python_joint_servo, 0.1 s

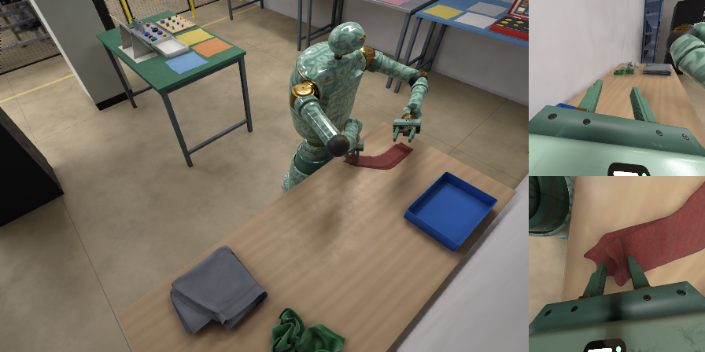R joints 91 23 -120 132 78 -85 23, 303 -75 822, 14 6 -99, 86 49 15, 38. L joints 77 35 -83 108 -150 0 -156, 510 -67 1079, 31 -95 0, -91 -30 -29, 50. Torso joints 306. Base. Camera 845 -1130 1975, -52 42 -75, 68 73 -6
right.servo_j([1.594, 0.407, -2.092, 2.303, 1.353, -1.480, 0.400])
right.gripper.move(0.038)
left.servo_j([1.348, 0.605, -1.453, 1.877, -2.610, 0.000, -2.716])
left.gripper.move(0.050)
torso.move(0.306)
base.move(0.000, 0.000, 0.000)

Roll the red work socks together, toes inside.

right.servo_j([1.586, 0.405, -2.095, 2.298, 1.346, -1.478, 0.398])
